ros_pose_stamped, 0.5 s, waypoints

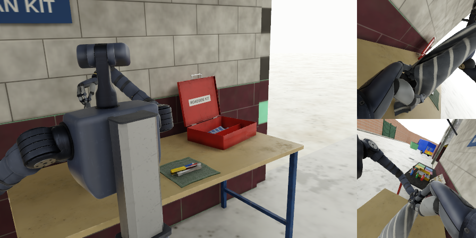R 507 -114 442, -28 30 -91, 5 95 30, 0, tips 15 41 125, 22 48 125, 8 49 127, -13 47 121, -28 49 109. L 497 -67 202, -63 -77 -12, -78 63 1, 48, tips 15 -15 124, 21 -78 126, 4 -78 125, -13 -79 121, -28 -81 109. Base. Camera -832 429 697, 74 -62 -25, -65 -76 -4
right_pose: {position: {x: 0.5070, y: -0.1136, z: 0.4425}, orientation: {x: -0.004, y: -0.978, z: -0.152, w: 0.144}}
right_gripper: {position: 0.0000}
right_thumb: {thumb_x: 0.0149, thumb_y: 0.0408, thumb_z: 0.1246}
right_index: {index_x: 0.0217, index_y: 0.0484, index_z: 0.1251}
right_middle: {middle_x: 0.0081, middle_y: 0.0491, middle_z: 0.1267}
right_ring: {ring_x: -0.0127, ring_y: 0.0468, ring_z: 0.1214}
right_little: {little_x: -0.0276, little_y: 0.0486, little_z: 0.1094}
left_pose: {position: {x: 0.4974, y: -0.0672, z: 0.2021}, orientation: {x: 0.324, y: -0.676, z: 0.282, w: 0.599}}
left_gripper: {position: 0.0477}
left_thumb: {thumb_x: 0.0149, thumb_y: -0.0155, thumb_z: 0.1244}
left_index: {index_x: 0.0209, index_y: -0.0781, index_z: 0.1255}
left_middle: {middle_x: 0.0040, middle_y: -0.0783, middle_z: 0.1253}
left_ring: {ring_x: -0.0125, ring_y: -0.0789, ring_z: 0.1213}
left_little: {little_x: -0.0279, little_y: -0.0808, little_z: 0.1095}
base: {forward: 0.0000, left: 0.0000, turn_left: 0.000}

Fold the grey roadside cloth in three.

right_pose: {position: {x: 0.5069, y: -0.1133, z: 0.4427}, orientation: {x: -0.003, y: -0.978, z: -0.152, w: 0.144}}
right_thumb: {thumb_x: 0.0191, thumb_y: 0.0733, thumb_z: 0.1084}
right_index: {index_x: 0.0192, index_y: 0.0312, index_z: 0.1166}
right_middle: {middle_x: 0.0053, middle_y: 0.0387, middle_z: 0.1207}
right_little: {little_x: -0.0276, little_y: 0.0490, little_z: 0.1094}
left_pose: {position: {x: 0.4974, y: -0.0681, z: 0.2289}, orientation: {x: 0.324, y: -0.676, z: 0.283, w: 0.599}}
left_gripper: {position: 0.0484}
left_thumb: {thumb_x: 0.0151, thumb_y: -0.0149, thumb_z: 0.1244}
left_index: {index_x: 0.0209, index_y: -0.0782, index_z: 0.1255}
left_middle: {middle_x: 0.0040, middle_y: -0.0780, middle_z: 0.1253}
left_ring: {ring_x: -0.0126, ring_y: -0.0784, ring_z: 0.1213}
left_little: {little_x: -0.0279, little_y: -0.0807, little_z: 0.1095}
base: {forward: -0.0002, left: 0.0000, turn_left: 0.000}
